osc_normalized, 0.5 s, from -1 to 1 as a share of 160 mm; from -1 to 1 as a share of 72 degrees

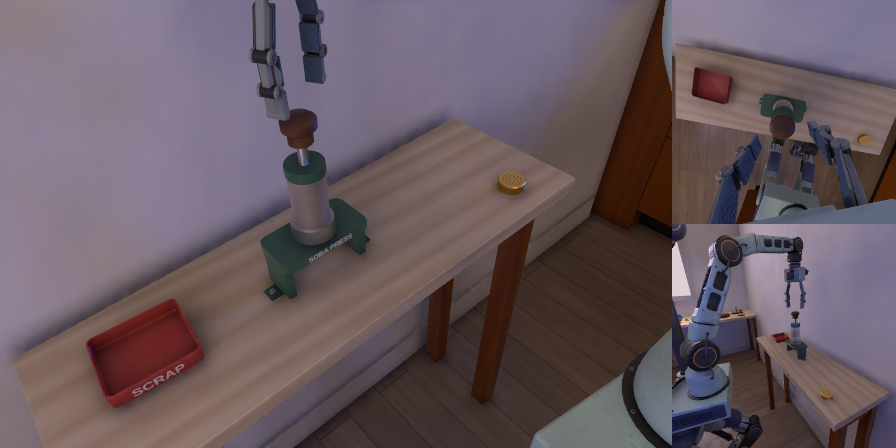R 483 214 310, -1 0 -100, 57 -82 0, 80. Base. Camera -41 432 597, 67 -32 -67, -49 -87 -8

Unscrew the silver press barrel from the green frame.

[0.007, 0.009, -0.013, 0.000, 0.000, -0.037, -0.15, 0.000, 0.000, 0.000]
